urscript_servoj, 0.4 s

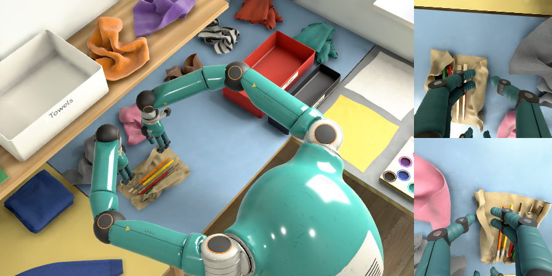R joints 127 33 -103 63 -66 73 51, 607 -28 53, -2 1 -100, -100 1 2, 27, tips 0 -23 145, 12 21 147, -12 21 147. L joints 102 47 -62 74 -98 94 48, 612 142 56, -1 0 -100, 100 0 -1, 27, tips 0 22 145, 12 -21 146, -12 -21 146. Torso joints 364. Base. Camera -264 627 1614, 39 -41 -82, -76 -65 -4
servoj([2.2086, 0.5777, -1.8042, 1.0950, -1.1549, 1.2744, 0.8980]) # right
rq_move(200) # right
set_thumb([0.000, -0.023, 0.145]) # right
set_index([0.012, 0.021, 0.147]) # right
set_middle([-0.012, 0.021, 0.147]) # right
servoj([1.7758, 0.8180, -1.0749, 1.2917, -1.7164, 1.6467, 0.8434]) # left
rq_move(201) # left
set_thumb([0.000, 0.022, 0.145]) # left
set_index([0.012, -0.021, 0.146]) # left
set_middle([-0.012, -0.021, 0.146]) # left
set_torso([0.364])
set_base([0.000, 0.000, 0.0000])

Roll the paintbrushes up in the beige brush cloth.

servoj([2.2060, 0.5759, -1.8049, 1.0938, -1.1563, 1.2725, 0.8989]) # right
set_thumb([0.000, -0.023, 0.146]) # right
servoj([1.7745, 0.8144, -1.0759, 1.2898, -1.7187, 1.6436, 0.8440]) # left
set_thumb([0.000, 0.023, 0.145]) # left
set_index([0.012, -0.022, 0.146]) # left
set_middle([-0.012, -0.022, 0.146]) # left
